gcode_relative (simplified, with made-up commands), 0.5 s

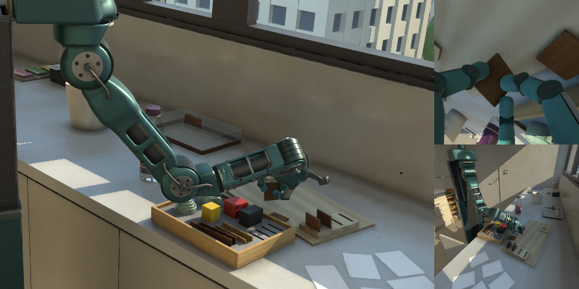R 602 104 936, -1 56 -83, -88 -40 -26, 26, tips 0 -31 153, 1 1 149, -27 16 153. Base. Camera -145 -1353 1663, 34 87 -35, 94 -34 7

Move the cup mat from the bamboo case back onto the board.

G91 G1 X15.2 Y21.8 Z-17.2 A13.0 B1.9 C-0.6 S11.0
